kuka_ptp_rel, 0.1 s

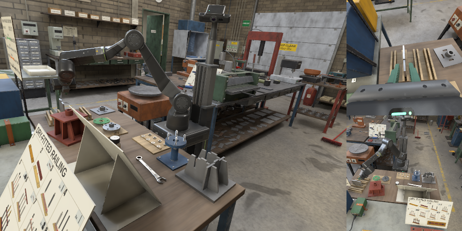R joints 28 48 54 135 -64 80, 618 -412 192, -4 -71 -71, -100 4 1, 25. Torso joints 465. Base. Camera 911 882 548, -63 -69 -35, -76 65 9

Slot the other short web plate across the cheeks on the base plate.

PTP_REL {A1 0.53, A2 1.00, A3 -0.87, A4 -0.07, A5 0.18, A6 0.11}
